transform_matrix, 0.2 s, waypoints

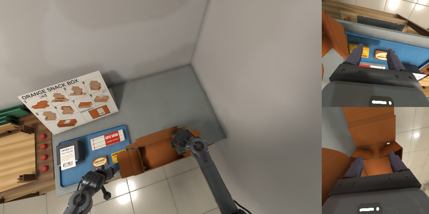R 364 -57 77, 1 -1 -100, -87 -50 -1, 74. L 150 285 81, 15 9 -98, -49 87 0, 69. Base. Head 12 68. Camera 216 11 977, 37 8 -93, 21 -98 0
right matrix: 0.499 -0.866 0.013 0.364 -0.866 -0.499 -0.008 -0.057 0.013 -0.008 -1.000 0.077; gripper: 0.074
left matrix: -0.856 -0.494 0.151 0.150 -0.487 0.869 0.086 0.285 -0.174 0.000 -0.985 0.081; gripper: 0.069
base: 0.000 0.000 0.000
head: 0.209 1.186

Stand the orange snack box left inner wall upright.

right matrix: 0.503 -0.864 -0.002 0.359 -0.864 -0.503 -0.005 -0.055 0.003 0.004 -1.000 0.069
left matrix: -0.888 -0.438 0.143 0.178 -0.431 0.899 0.078 0.237 -0.162 0.008 -0.987 0.105
head: 0.206 1.186
